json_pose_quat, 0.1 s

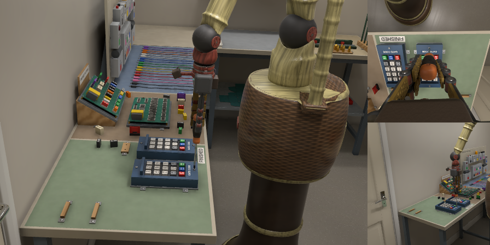R 343 287 220, 3 -2 -100, -14 99 -3, 31. Base. Camera 284 1449 797, 8 -89 -44, -99 -11 5
{"arm": {"position": [0.343, 0.287, 0.220], "rotation": [0.012, -0.070, 0.997, -0.012], "gripper": 0.031}, "base": [0.000, 0.000, 0.000]}

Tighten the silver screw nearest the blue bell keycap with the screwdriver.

{"arm": {"position": [0.343, 0.287, 0.217], "rotation": [0.013, -0.010, 1.000, -0.009], "gripper": 0.022}}
